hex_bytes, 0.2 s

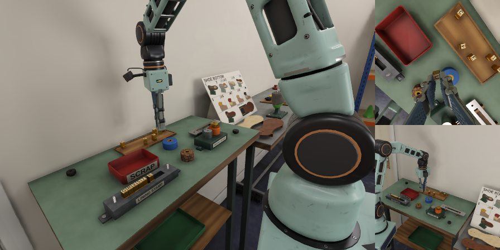R -106 229 611, 0 100 1, -39 -1 92, 12. Base. Camera 343, -2 36 93, 100 5 0

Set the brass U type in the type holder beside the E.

8F85AD7E77FB7FE652FF5800800800
